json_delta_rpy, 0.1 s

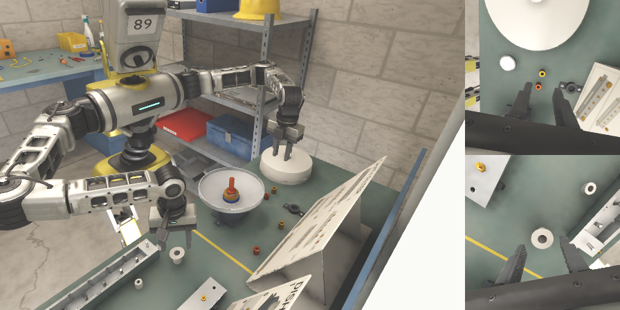R 412 -166 67, 0 0 -100, -65 -76 0, 54. L 445 274 159, 0 -1 -100, 100 1 0, 34. Base. Camera 824 -459 668, -53 65 -54, 76 65 4

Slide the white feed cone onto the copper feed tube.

{"left": {"position": {"x": 4.6, "y": 21.2, "z": -5.5}}}
